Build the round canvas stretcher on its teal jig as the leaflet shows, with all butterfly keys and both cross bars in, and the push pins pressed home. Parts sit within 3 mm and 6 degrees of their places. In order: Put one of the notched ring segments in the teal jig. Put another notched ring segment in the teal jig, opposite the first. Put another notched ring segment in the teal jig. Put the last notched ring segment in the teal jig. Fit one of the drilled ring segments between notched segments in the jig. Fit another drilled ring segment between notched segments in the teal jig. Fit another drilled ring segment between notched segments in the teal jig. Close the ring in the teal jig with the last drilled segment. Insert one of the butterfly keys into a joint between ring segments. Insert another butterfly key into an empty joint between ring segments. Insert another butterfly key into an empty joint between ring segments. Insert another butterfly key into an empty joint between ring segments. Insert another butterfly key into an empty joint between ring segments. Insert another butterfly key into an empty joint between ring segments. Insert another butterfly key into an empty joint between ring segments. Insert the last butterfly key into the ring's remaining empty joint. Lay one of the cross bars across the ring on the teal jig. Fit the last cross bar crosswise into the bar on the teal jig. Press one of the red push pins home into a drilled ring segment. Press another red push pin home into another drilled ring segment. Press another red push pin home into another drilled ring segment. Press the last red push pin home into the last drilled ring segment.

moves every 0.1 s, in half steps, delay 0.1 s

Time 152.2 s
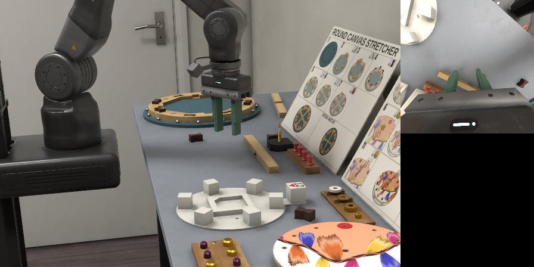C517 R513609600500600501428499569042e461484637

R538496401498494499500
R538496401498492499500
R537498403498494499500
R539498403498494499500
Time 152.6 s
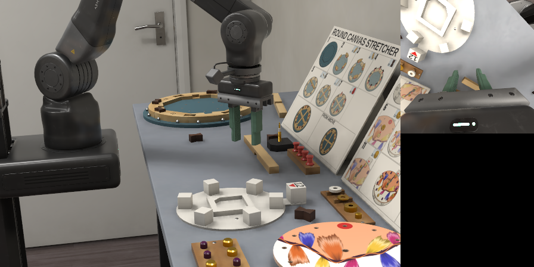C517 R521609580500600500425499566042e466490628

R539498403498494499500
R537498403498494499500
R537500404498494499500
R539500405500494500500
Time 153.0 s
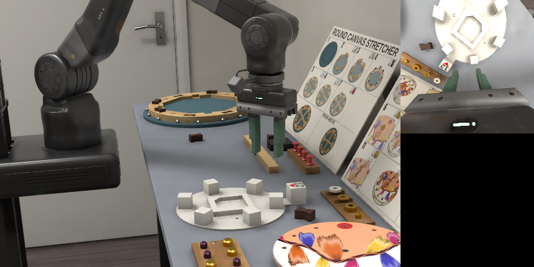C517 R531609555499600500421500562042e476502613

R539502405501494498500
R538504407499494498500
R534506414498494499500
R526516435
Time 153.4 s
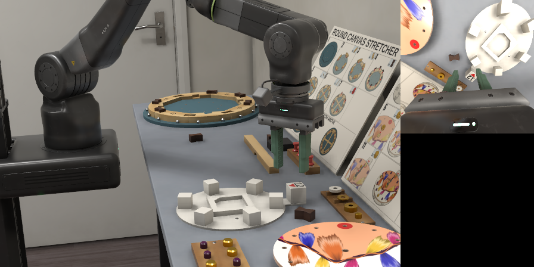C517 R539610537500600500419499558042e482514603

R517530457
R510542480
R504546495
R499536502
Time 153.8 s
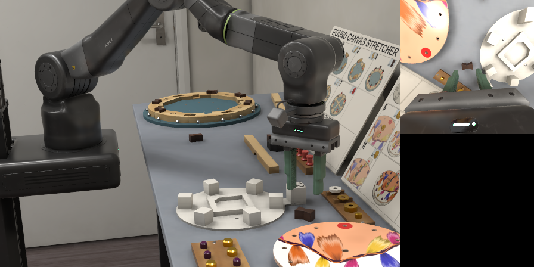C517 R543619528499600500418499558042e487528595

R499522502
R499510502
hold
hold
